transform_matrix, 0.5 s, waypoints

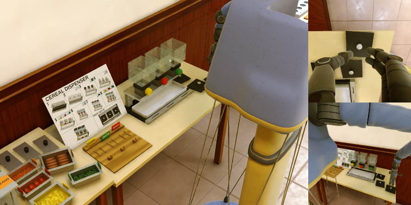R 541 -625 101, -1 0 -100, -99 10 1, 36, tips 0 -30 176, 15 28 178, -15 28 178. Base. Camera -559 1402 1522, 50 -62 -60, -78 -63 1
matrix: -0.101 -0.995 -0.013 0.541 -0.995 0.101 0.002 -0.625 -0.001 0.013 -1.000 0.101; gripper: 0.036; thumb: 0.000 -0.030 0.176; index: 0.015 0.028 0.178; middle: -0.015 0.028 0.178
base: 0.000 0.000 0.000

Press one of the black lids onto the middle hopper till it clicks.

matrix: -0.102 -0.995 -0.005 0.540 -0.995 0.102 0.002 -0.627 -0.001 0.005 -1.000 0.076; thumb: 0.000 -0.031 0.176; index: 0.015 0.029 0.178
